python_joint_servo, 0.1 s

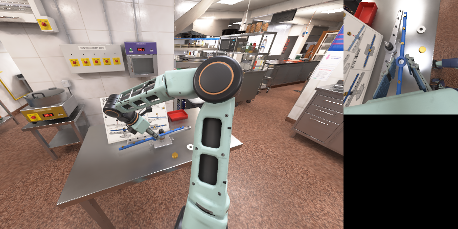R joints 56 29 83 114 -62 83 -57, 460 -84 130, 13 -54 -83, -97 -24 1, 32. Torso joints 242. Base. Camera -3 88 552, 73 -45 -51, -52 -85 0
arm.servo_j([0.985, 0.505, 1.442, 1.985, -1.078, 1.451, -0.987])
arm.gripper.move(0.032)
torso.move(0.242)
base.move(0.000, 0.000, 0.000)

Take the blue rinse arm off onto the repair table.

arm.servo_j([0.962, 0.501, 1.466, 2.115, -1.085, 1.388, -0.895])
arm.gripper.move(0.000)
